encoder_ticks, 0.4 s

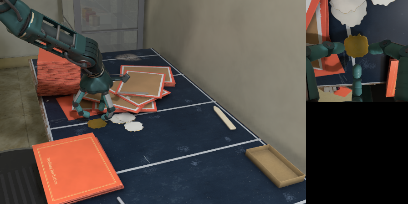R joints -5 -11 68 49 -36 101, 295 66 434, 0 0 -100, -67 -75 0, 48, tips 0 -34 143, 27 16 142, -27 16 142. Torso joints 544. Camera -8 -776 972, 45 75 -48, 87 -49 6
1996,1921,2821,2603,1639,3197,48,0,-34,143,27,16,142,-27,16,142,544

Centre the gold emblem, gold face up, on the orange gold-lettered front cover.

1996,1926,2803,2617,1647,3180,60,0,-38,144,33,19,145,-33,19,145,544
